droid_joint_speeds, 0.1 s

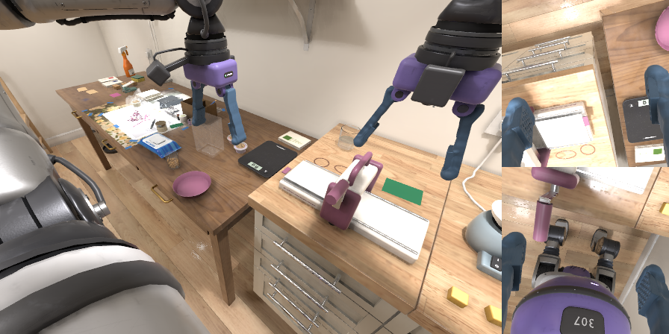R joints 115 -1 -88 73 114 -98 77, 440 68 1131, 0 0 -100, 0 -100 0, 100. L joints -3 117 23 123 -56 90 -139, 335 355 1107, 1 -2 -100, -2 100 -2, 100. Torso joints 209. Camera 103 57 1310, 58 52 -63, 67 -74 0

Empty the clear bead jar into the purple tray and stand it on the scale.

[0.00, 0.01, 0.00, 0.02, 0.00, 0.01, 0.01, 0.00, 0.07, 0.03, -0.27, -0.04, 0.19, -0.43, 0.19, 0.00, 0.002]
